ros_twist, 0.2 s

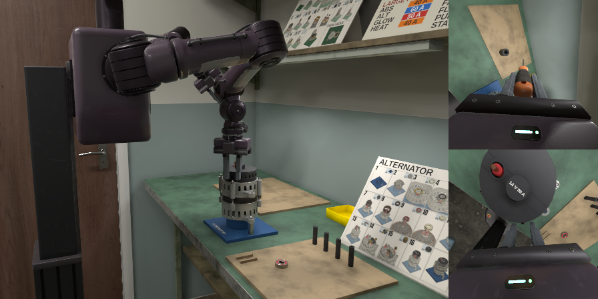R 412 9 205, 0 0 -100, 71 -71 0, 28. L 513 312 437, 64 0 -77, 72 -34 60, 32. Base. Camera -87 -1055 494, 40 90 -17, 91 -40 0

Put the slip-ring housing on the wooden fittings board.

right_twist: {linear: {x: 0.005, y: 0.005, z: -0.147}, angular: {x: -0.01, y: 0.01, z: -0.05}}
right_gripper: {position: 0.028}
left_twist: {linear: {x: 0.000, y: 0.000, z: 0.000}, angular: {x: 0.00, y: 0.00, z: 0.00}}
left_gripper: {position: 0.023}
cmd_vel: {linear: {x: 0.000, y: 0.000}, angular: {z: 0.00}}
